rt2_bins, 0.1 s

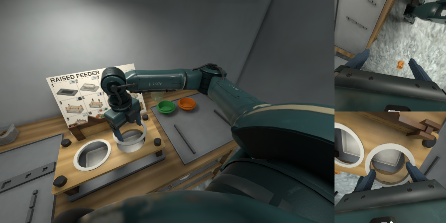R 425 -112 165, 0 -1 -100, 34 -94 1, 84. L 239 411 276, 1 0 -100, -98 -18 -1, 110. Base. Head -36 42. Camera 97 -49 534, 60 -44 -67, -59 -81 0

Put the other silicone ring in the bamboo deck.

0 128 129 120 128 128 128 29 128 128 128 128 128 128 0 128 128 128 128 128
